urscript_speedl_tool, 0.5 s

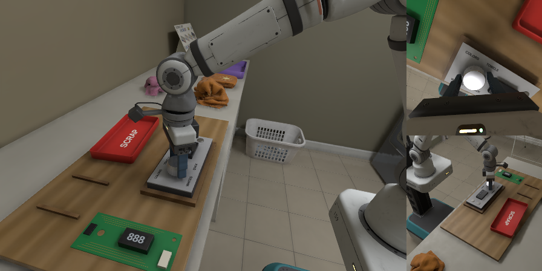R -38 338 408, 0 100 0, -37 1 93, 59. Camera 1258, 4 52 85, 100 -7 0

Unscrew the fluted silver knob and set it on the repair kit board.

speedl(in_tool([0.001, 0.001, 0.000, -0.02, 0.01, -0.34]), a=5)
rq_move(227)
